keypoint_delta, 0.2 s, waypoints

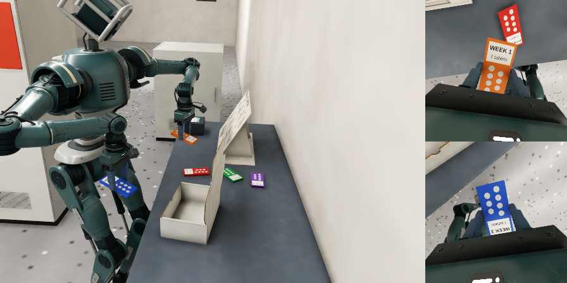R -290 588 979, 0 100 0, -40 0 -92, 55. L -105 593 1416, -1 100 0, -41 0 -91, 55. Base. Camera 753, 2 40 92, 100 -4 0

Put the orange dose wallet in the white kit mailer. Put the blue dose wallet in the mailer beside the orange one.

R500500499495501490505501511 L500500500504500510495499489 B520469515
